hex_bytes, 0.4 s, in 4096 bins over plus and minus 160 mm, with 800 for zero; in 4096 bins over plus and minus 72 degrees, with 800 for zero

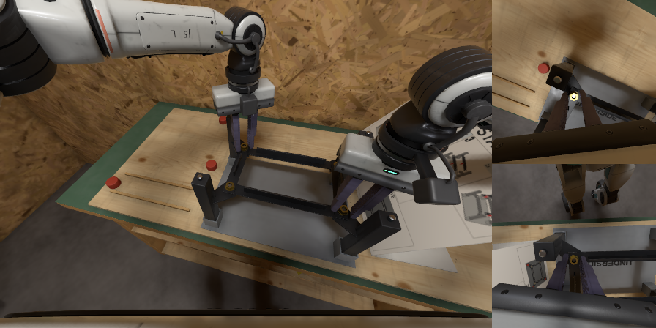R 209 347 171, 0 100 0, -91 0 42, 27. L -5 348 364, 0 100 -1, 95 0 32, 27. Base. Head 0 50. Camera 503, 0 77 64, 100 0 0

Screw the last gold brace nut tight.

8008008008038012B2E778017FA7F87FF8042B1E77800800800800800
